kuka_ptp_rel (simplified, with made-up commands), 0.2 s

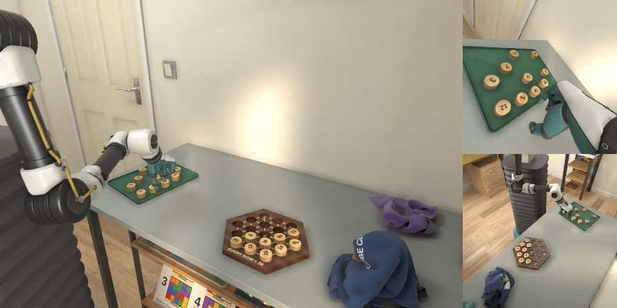R joints -10 11 109 8 -62 5, 394 -283 839, 0 -1 -100, 100 -1 0, 29, tips 15 16 124, 15 77 126, 6 43 74, -10 40 66, -22 39 60. Torso joints 446. Base. Camera -492 -715 1359, 90 18 -40, 19 -98 -1

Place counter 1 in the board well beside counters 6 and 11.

PTP_REL {A1 2.40, A2 -1.37, A3 -1.89, A4 4.36, A5 -0.85, A6 -9.12}
GRIP(28.5)
